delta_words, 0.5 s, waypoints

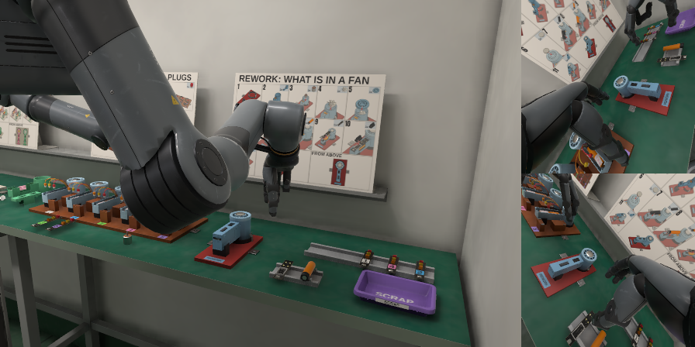R 33 261 806, 0 100 -1, 0 1 100, 72, tips 17 3 123, 28 92 124, 6 91 125, -13 40 67. L -205 269 916, 2 100 0, -86 2 -51, 96, tips 17 13 122, 29 -106 123, 6 -107 125, -18 -107 121. Base. Camera 418, 1 23 97, 100 -2 0

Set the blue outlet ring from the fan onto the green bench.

R left 54 down 36 away 96 ccw 33 open 1t500500500i500500500m500500500r500500500 Lt500500500i500500500m500500500r500500500 B500500500
